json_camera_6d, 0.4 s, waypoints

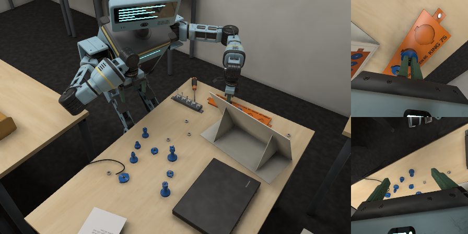R -202 -108 1476, 0 73 69, 77 -44 47, 110. L 295 -89 1710, -1 73 69, 25 -66 71, 9. Base. Camera 1898, 0 -73 -69
{"right": {"position": [-0.202, -0.108, 1.476], "rotation": [-0.640, -0.530, 0.557, 0.769, -0.437, 0.467], "gripper": 0.110}, "left": {"position": [0.295, -0.089, 1.710], "rotation": [-0.969, -0.174, 0.175, 0.247, -0.665, 0.705], "gripper": 0.009}, "base": [0.000, 0.000, 0.000]}

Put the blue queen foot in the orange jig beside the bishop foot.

{"right": {"position": [-0.202, -0.108, 1.476], "rotation": [-0.640, -0.530, 0.556, 0.769, -0.437, 0.467], "gripper": 0.110}, "left": {"position": [0.294, -0.076, 1.721], "rotation": [-0.971, -0.168, 0.169, 0.238, -0.666, 0.707], "gripper": 0.000}, "base": [0.000, 0.000, 0.000]}
